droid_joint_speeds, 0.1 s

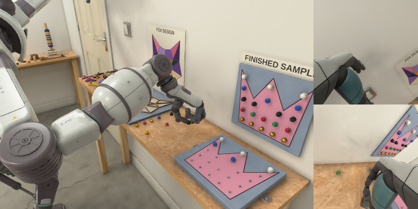R joints 45 65 -11 111 36 -87 61, 675 -549 887, -1 0 -100, 77 -64 0, 0, tips 24 43 134, 27 72 136, 9 54 81. L joints 149 46 -72 133 73 -102 80, 561 93 1345, 36 3 -93, -93 1 -36, 119, tips 22 14 152, 30 -130 154, 6 -130 154. Torso joints 410. Base. Camera 250 -1147 1346, 39 80 -46, 89 -45 -3

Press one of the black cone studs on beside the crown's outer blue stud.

[-0.38, 0.26, 0.34, -0.30, 0.26, 0.42, -0.23, 1.00, 0.000, 0.022, -0.010, -0.002, -0.010, -0.005, 0.000, 0.000, 0.000, -0.01, 0.00, -0.01, 0.00, -0.01, 0.00, 0.00, 0.00, 0.000, 0.000, 0.000, 0.000, 0.000, 0.000, 0.000, 0.000, 0.000, 0.003, 0.000, 0.000, 0.00]
